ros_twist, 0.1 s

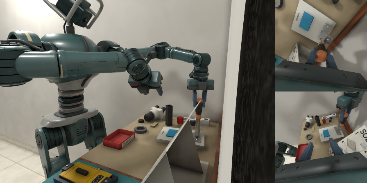R 439 89 294, -19 79 -59, 97 24 1, 54. L 553 315 209, 0 0 -100, 84 53 0, 29. Base. Camera 793 -459 418, -61 77 -18, 79 62 -2

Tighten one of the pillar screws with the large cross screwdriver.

right_twist: {linear: {x: 0.000, y: 0.000, z: 0.000}, angular: {x: 0.00, y: 0.00, z: 0.00}}
right_gripper: {position: 0.054}
left_twist: {linear: {x: 0.002, y: -0.003, z: -0.002}, angular: {x: 0.00, y: 0.00, z: 0.00}}
left_gripper: {position: 0.001}
cmd_vel: {linear: {x: 0.000, y: 0.000}, angular: {z: 0.00}}
